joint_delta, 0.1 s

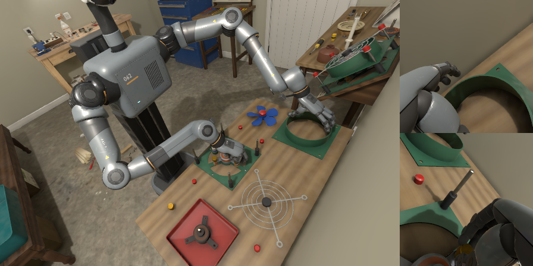R joints 33 32 -62 109 14 -70 56, 520 13 49, 0 1 -100, 94 34 0, 14, tips 16 33 123, 25 61 124, 6 65 124, -14 43 56. L joints 84 59 -117 77 75 -17 48, 719 314 74, 0 0 -100, -99 14 0, 96, tips 17 37 106, 32 -130 107, 6 -131 107, -20 -131 104. Torso joints 657. Base. Camera 773 -376 731, -52 47 -72, 80 57 -20

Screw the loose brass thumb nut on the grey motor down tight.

R501498499500500499500486t502509498i500496499m500495498r500500500 L499501500499502501497500t500500500i500500500m500500501r500500500 B500500500
